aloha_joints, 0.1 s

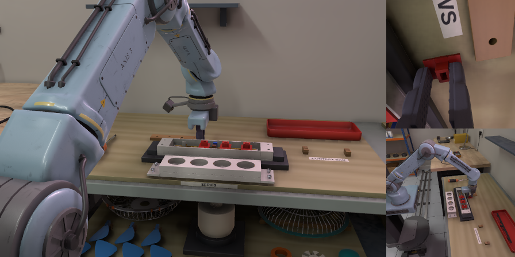R joints 9 48 -2 79 -14 62 62, 661 -110 29, 0 0 -100, 100 -1 0, 20. Torso joints 430. Base. Camera -241 -236 367, 94 15 -32, 16 -99 -1
[0.157, 0.842, -0.043, 1.370, -0.252, 1.089, 1.074, 0.27, 0.430, 0.000, 0.000, 0.000]

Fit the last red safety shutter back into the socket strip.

[0.157, 0.841, -0.043, 1.371, -0.251, 1.089, 1.073, 0.00, 0.430, 0.000, 0.000, 0.000]
